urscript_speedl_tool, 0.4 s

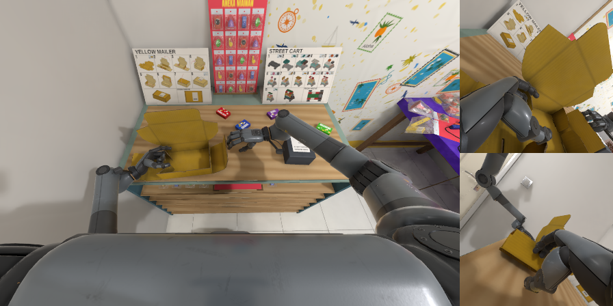R 28 593 399, -62 79 -5, -78 -62 -5, 53, tips 17 13 123, 27 82 125, 6 83 124, -16 83 121. L -284 607 357, 99 11 13, 14 -8 -99, 45, tips 19 -5 123, 27 -90 125, 6 -44 73, -13 -41 66. Base. Head 0 58. Camera 676, 0 85 53, 100 0 0

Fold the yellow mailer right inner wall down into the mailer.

speedl(in_tool([0.006, 0.084, 0.078, -0.01, 0.00, -0.02]), a=5) # right
rq_move(108) # right
set_thumb([0.000, -0.006, 0.000]) # right
set_index([0.000, 0.003, 0.000]) # right
set_middle([0.000, 0.001, 0.003]) # right
set_ring([0.000, -0.003, 0.000]) # right
speedl(in_tool([0.000, 0.000, 0.000, 0.00, 0.00, 0.00]), a=5) # left
rq_move(133) # left
set_thumb([0.000, 0.000, 0.000]) # left
set_index([0.000, 0.000, 0.000]) # left
set_middle([0.000, 0.000, 0.000]) # left
set_ring([0.000, 0.000, 0.000]) # left
set_base([0.000, 0.000, 0.000])
set_head([0.00, 0.00])
